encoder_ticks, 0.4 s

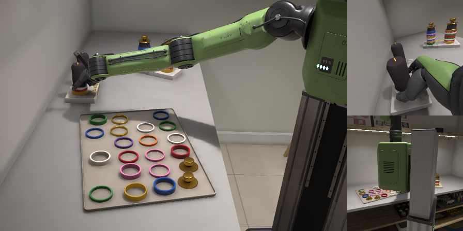R joints 18 60 39 -70 147, 291 -848 859, 25 -66 -71, -93 -36 0, 37, tips 15 11 125, 15 83 125, 6 44 71, -10 40 63. Torso joints 657. Base. Camera 1078 283 1450, -68 -57 -47, -66 75 5
2258,2735,2491,1248,3723,37,15,11,125,15,83,125,6,44,71,-10,40,63,657,0,0,2048

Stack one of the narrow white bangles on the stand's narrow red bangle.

2258,2735,2492,1248,3724,44,15,6,125,15,88,125,6,44,71,-10,40,63,657,0,0,2048
